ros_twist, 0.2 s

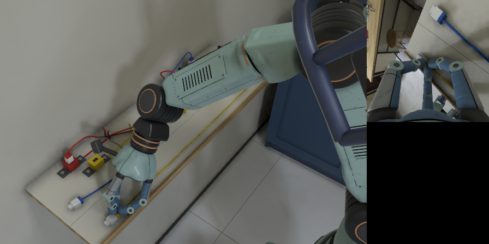R 432 256 15, 6 61 -79, -7 -78 -62, 5, tips 0 -13 143, 8 5 141, -8 4 141. Base. Camera 65 558 728, 39 -60 -70, -84 -55 0

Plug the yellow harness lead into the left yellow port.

twist: {linear: {x: 0.000, y: -0.001, z: -0.017}, angular: {x: -0.03, y: 0.02, z: 0.00}}
gripper: {position: 0.027}
thumb: {thumb_x: 0.000, thumb_y: 0.000, thumb_z: 0.000}
index: {index_x: 0.000, index_y: 0.000, index_z: 0.000}
middle: {middle_x: 0.000, middle_y: 0.000, middle_z: 0.000}
cmd_vel: {linear: {x: 0.000, y: 0.000}, angular: {z: 0.00}}
